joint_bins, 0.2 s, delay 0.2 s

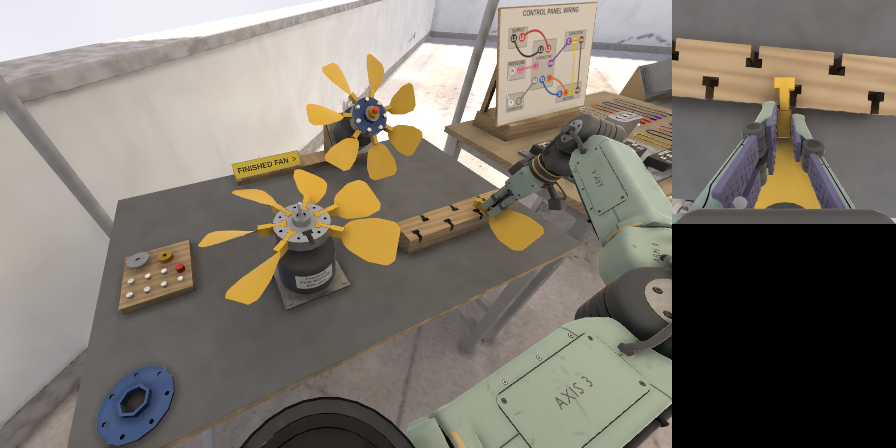R joints 76 97 -87 55 -70 81 134, 752 -457 107, 34 16 -93, 43 -90 0, 13. Torso joints 605. Base. Camera 238 -6 559, 73 -5 -69, -7 -100 0

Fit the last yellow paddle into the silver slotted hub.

118 133 132 118 133 157 72 15 128 128 128 128
